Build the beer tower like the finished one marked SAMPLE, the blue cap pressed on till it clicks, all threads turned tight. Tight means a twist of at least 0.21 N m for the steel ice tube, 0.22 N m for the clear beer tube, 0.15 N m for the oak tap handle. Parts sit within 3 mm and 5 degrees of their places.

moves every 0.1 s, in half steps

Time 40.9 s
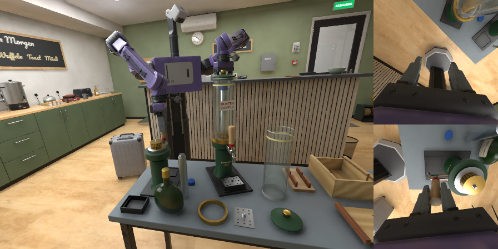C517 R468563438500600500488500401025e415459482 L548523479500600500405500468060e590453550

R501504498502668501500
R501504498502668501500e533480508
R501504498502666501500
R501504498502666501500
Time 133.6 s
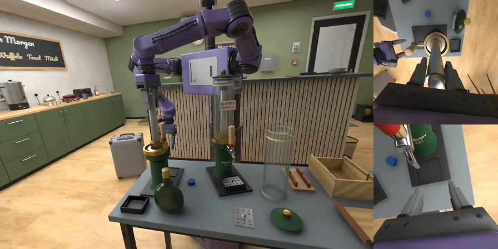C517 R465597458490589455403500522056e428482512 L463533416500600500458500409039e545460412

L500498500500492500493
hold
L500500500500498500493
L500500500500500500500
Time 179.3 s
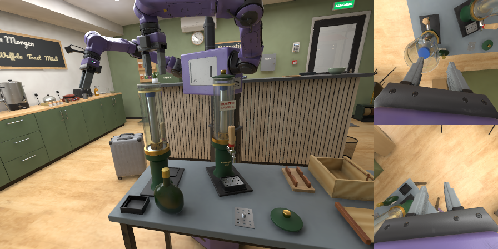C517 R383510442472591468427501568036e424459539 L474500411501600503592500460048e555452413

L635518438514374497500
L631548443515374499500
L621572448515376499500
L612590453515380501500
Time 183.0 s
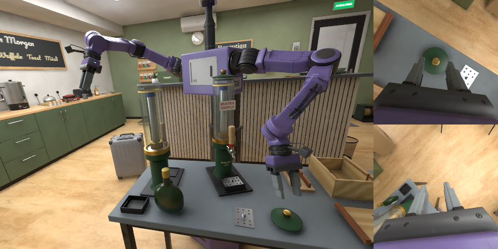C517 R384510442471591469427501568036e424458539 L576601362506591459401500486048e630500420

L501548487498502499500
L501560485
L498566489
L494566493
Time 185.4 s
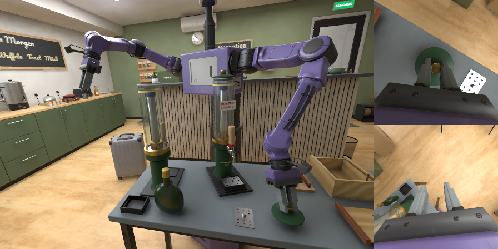C517 R383510442472591469427501568036e424458539 L575610360505591458401500488023e613492406

L443382532502522501500e624562601
L425378540502528501500e607584601
L413374542502534501500e574576582
L411374543502536501500
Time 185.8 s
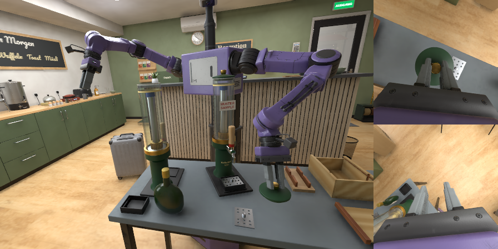C517 R384509442471591469427501568036e424459539 L564591365498591459400500503023e630501420

L413374544503536499500
L413376544503536499500
L412376545503536499500
L410378545500538500500
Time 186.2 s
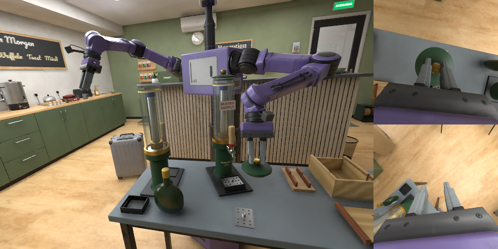C517 R383510442472591469427501568036e424459539 L552575371492592461402500519023e632503423

L409378547500538500500
L409380548500538500500
L409380548503538499500
L408380550503538499500
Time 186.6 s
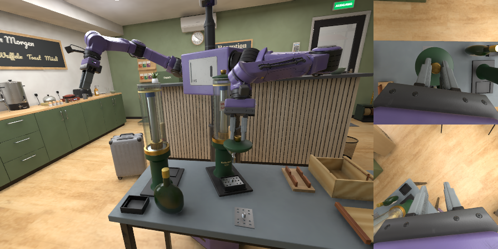C517 R384510442471591469427500568036e424459539 L537554379484592464409500541023e628497418

L408382550500536500500
L409382553500536500500
L408382555499536502500
L408382555499536502500
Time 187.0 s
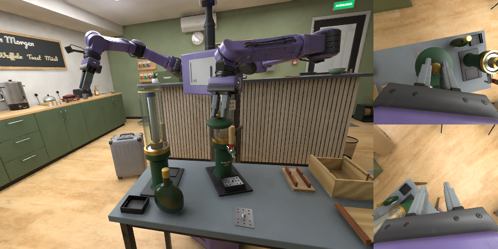C517 R384510442471591469427500568036e424459539 L523536387477592468418500557023e620485411

L408384557499536502500
L406384556499536502500
L405384558499536502500
L404384560499536504500
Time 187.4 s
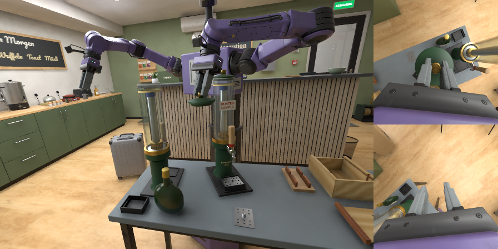C517 R384510442471591469427500568036e424459539 L508518395471592472431500572023e610471408

L402386559499538504500
L402390561499538504500
L397394561499538504500
L392402564499536502500
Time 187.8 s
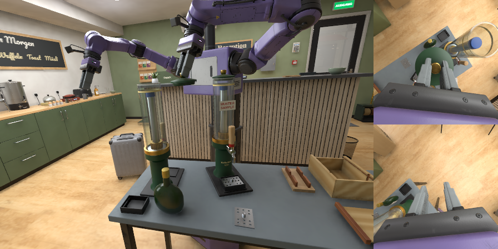C517 R384510442471591469427500568036e424459539 L493501405465591477446500584023e597459408

L384420567501536503500
L382440568501536503500
L388468562501532503500
L403492553499528502500
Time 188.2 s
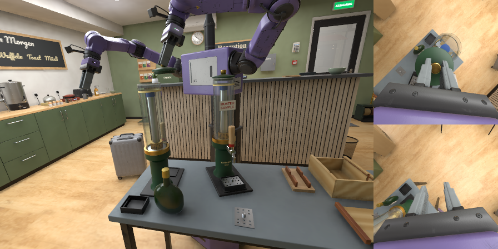C517 R383510442471591469427500568036e424459539 L478493414462591484461500592023e582451410

L433516534
L462532520499510502500
L484530507
L497520501502502501500
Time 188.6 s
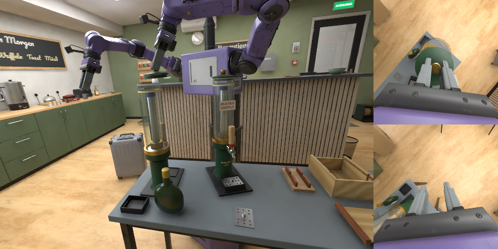C517 R383510442472591469427501568036e424459539 L469496418460591487469500595023e574450410

hold
hold
hold
L479504492
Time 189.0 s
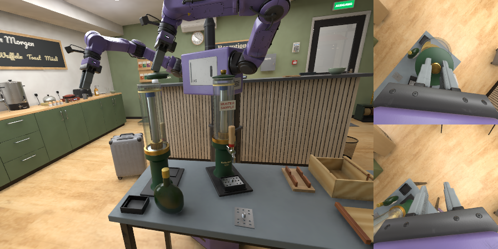C517 R384510442471591469427501568036e424459539 L469497418460591487469500595023e574451409

L463508486
L453512484
L456514485
L469512490
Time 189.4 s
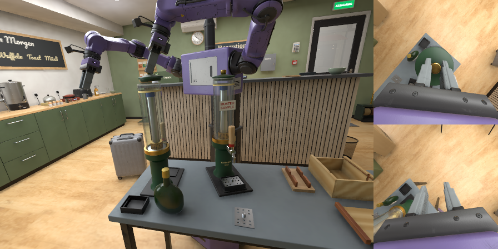C517 R383510442471591469427501568036e424459539 L463499416461591488469499595023e568451410

L483510494
L494508498
L500508500
L500510500
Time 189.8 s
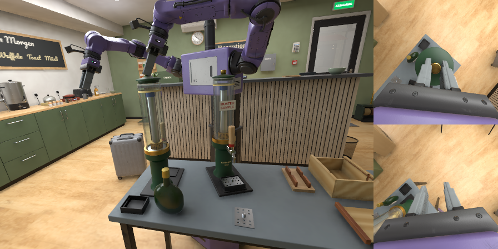C517 R384509442471591469427501568036e424459539 L462500415460591487469500595023e566452410

L500514500
L500516500
L500516500
L502512501
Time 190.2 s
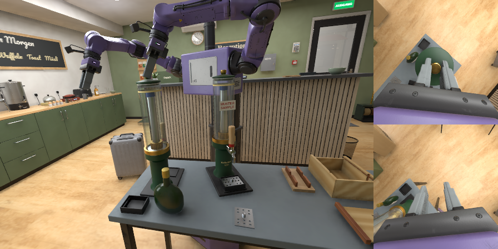C517 R383510442472591469427501568036e424459539 L461503415460591487469500595023e566453409

hold
hold
hold
L500502500500500500517
hold
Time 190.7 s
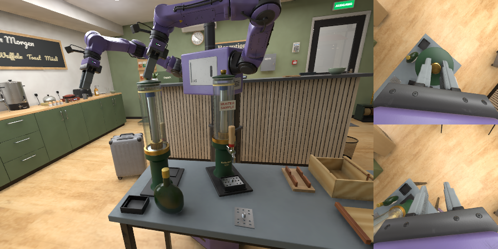C517 R384510442471591469427501568036e424459539 L462503415460591487469499595033e566453409

L500500500
hold
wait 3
L500480500
R500500500 L503458499500498500500
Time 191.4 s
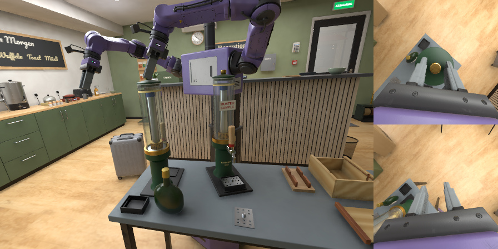C517 R384510442471591469427501568036e424459539 L462503415460591487469499595040e566453409

L512436485500490500500
L527426470498482499500
L540426451497474501500
L547434443497468501500
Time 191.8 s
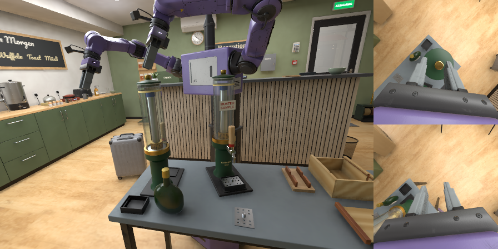C517 R383510442472591468427501568036e424459539 L464493412461591484462500592040e569450411

L547446443499468502500
L540458451500472500500
L527474468
hold
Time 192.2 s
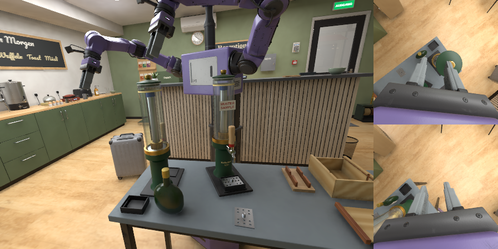C517 R384510442471591469427501568036e424459539 L471485404464591478448500586040e574447412

L507494494500496500500
hold
hold
L500500500
hold
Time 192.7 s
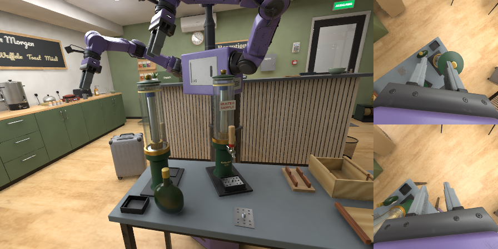C517 R384510442471591469427501568036e424459539 L472485403464591478447500585040e575447412

B500500504
B500500510
B500500519
B500500527
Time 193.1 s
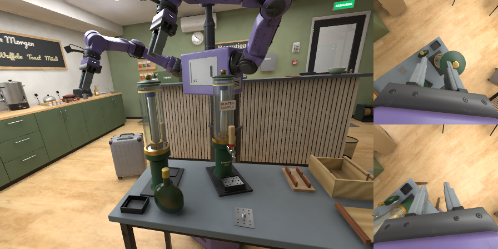C517 R385510438472591468425501566036e424459536 L474485402465591477445500583040e577447413

R503500497 L505500498 B500500535
B500500542
R503500497 B500500549
B500500556
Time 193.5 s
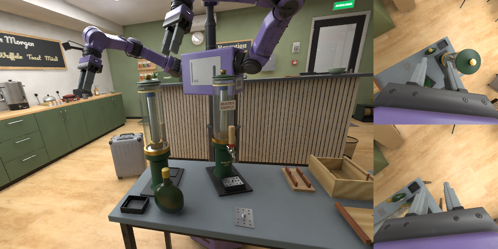C517 R396510420476591465418501557036e423459522 L489485394467591473436500577040e590447417

B500500562
R503498499 L503500499 B500500567
B500500572
R503498499 B500500577
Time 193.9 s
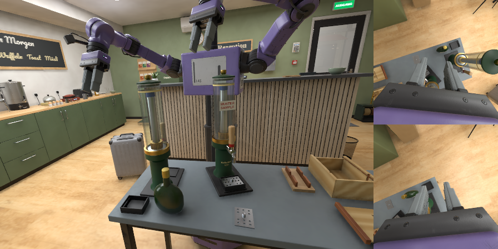C517 R418510394483591461409501541036e426459500 L514485386473591467423500563040e609447428

B500500581
B500500584
B500500586
R502500501 B500500588
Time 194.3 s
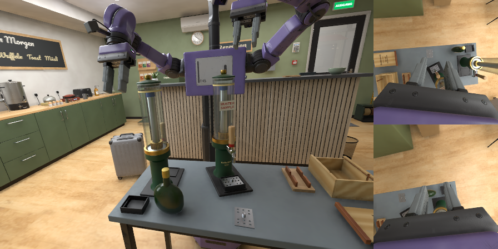C517 R453510368493591458402501518036e435459473 L548485383481591462410500543040e630447446

L501498503 B500500589
B500500590
R502498501 B500500589
B500500588
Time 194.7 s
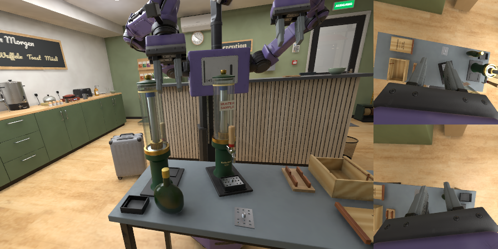C517 R495510350503591458400501493036e451459447 L583485389492591458402500519040e647447470

B500500586
B500500584
B500500581
B500500577
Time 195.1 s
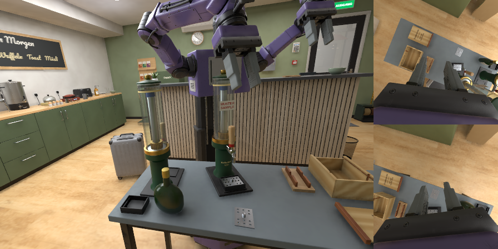C517 R538510344513591460405501470036e472459427 L614485402502591458400500495040e657447496

R497500501 B500500572
B500500567
B500500561
L498500499 B500500555
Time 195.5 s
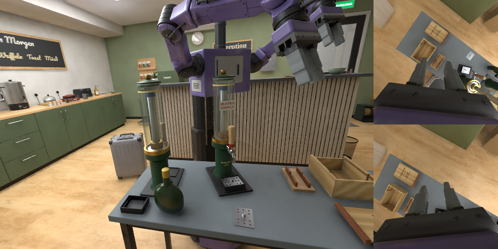C517 R573510346521591463412500452036e492459415 L637485418510591459403500476040e660447518

B500500548
R496500499 B500500541
L498500499 B500500534
B500500526
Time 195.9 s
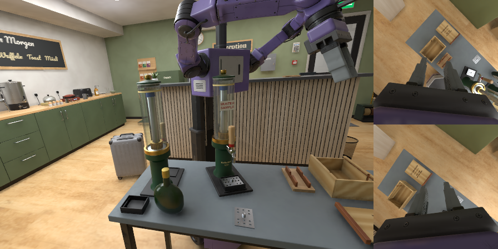C517 R594510351525591466419500441036e506459409 L649485430515591460407500465040e660447532

L496500499 B500500518
R496498499 B500500510
L497500497
R496500499
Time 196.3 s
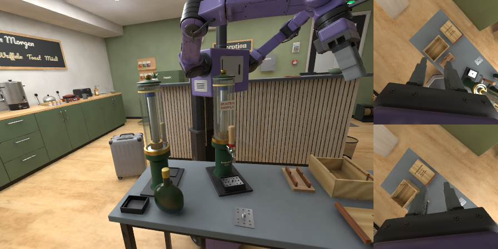C517 R600510352526591467421500439036e510459408 L652485433516591461408500461040e659447536

hold
hold
R499500502
hold
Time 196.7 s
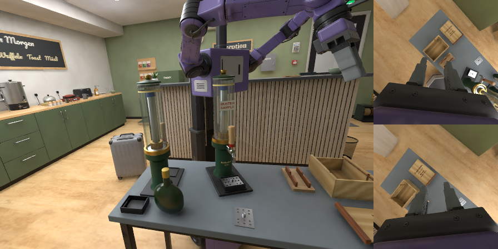C517 R599510352526591467421501439036e510459408 L652485433516591461408500461040e659447536

hold
hold
R486524503500510500500
R469550507500522500500
R450584513500538500500
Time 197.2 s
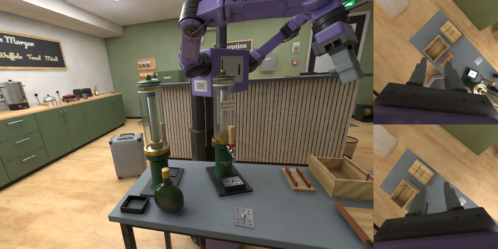C517 R598512353525591466419501442036e508459408 L652485433516591461408500461040e659447536

R435604518500548500500
R428620521500554500500
R422626524502558501500
R422630524502560501500
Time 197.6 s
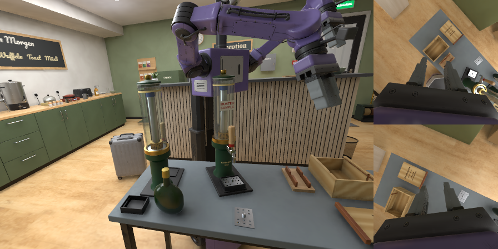C517 R588529355515590460406501465036e503461407 L652485433516591461408500461040e659447536

R420630525502560501500
R420632525499560502500
R420630525499560502500
R419630527500562500500
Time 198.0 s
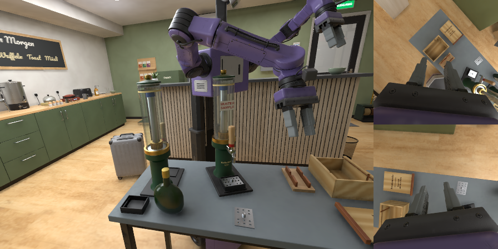C517 R575549359502591457400500496036e501466405 L652485433516591461408500461040e659447536

R419630527500562500500
R418630529500562500500
R419630527500560500500
R420630529500560500500
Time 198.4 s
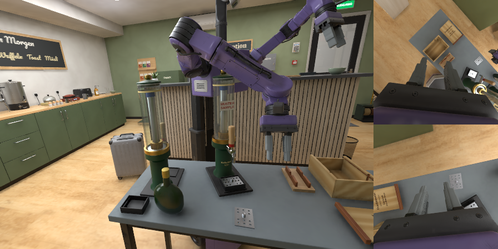C517 R565567362490590459403501525036e502473402 L652485433516591461408500461040e659447536

R421628527502560501500
R423626528502558501500
R428622526500554500500
R438612523499546502500
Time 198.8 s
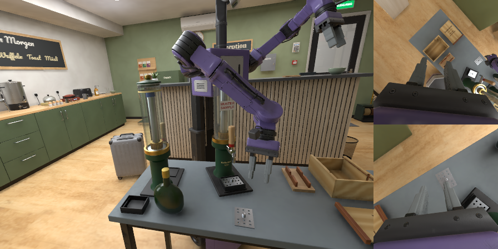C517 R551589367476591465418500557036e503484400 L652485433516591461408500461040e659447536

R449598517499536502500
R464580510500524500500
R477564504500514500500
R489540500
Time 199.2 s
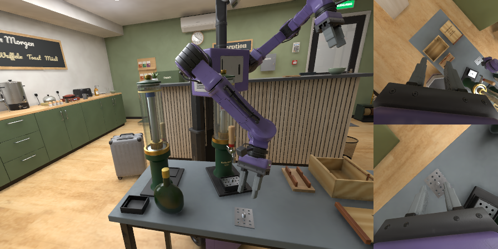C517 R544603369470591469428500570036e505492400 L652485433516591461408500461040e659447536

R496522500
hold
hold
hold
hold
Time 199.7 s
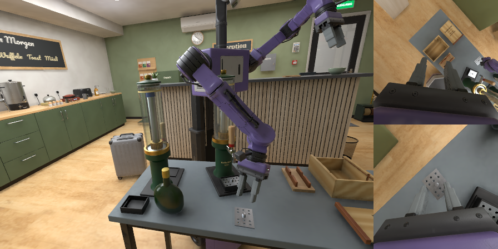C517 R544606369470591470429500570036e506494400 L652485433516591461408500461040e659447536

R498514495
R495528492
R492548488
R492558486
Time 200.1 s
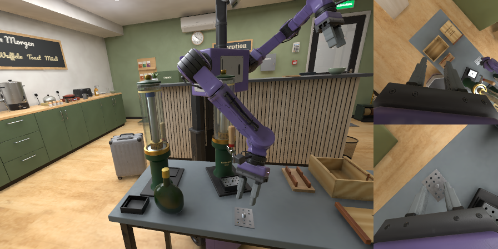C517 R543609368470591470429500570036e507496400 L652485433516591461408500461040e659447536

R492564488
R493562491
R495550496
R498538499
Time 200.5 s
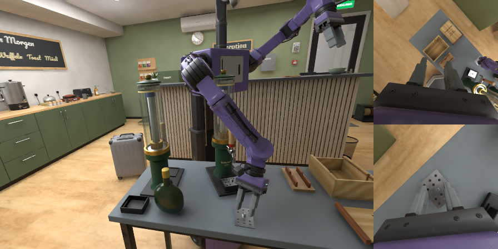C517 R542619366470591470429500570036e510504401 L652485433516591461408500461040e659447536

R498526499
R500516500
hold
hold
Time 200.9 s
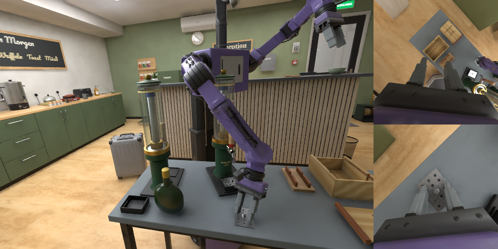C517 R542622366470591470429500570036e511506401 L652485433516591461408500461040e659447536

hold
R500500500500500500464
hold
hold
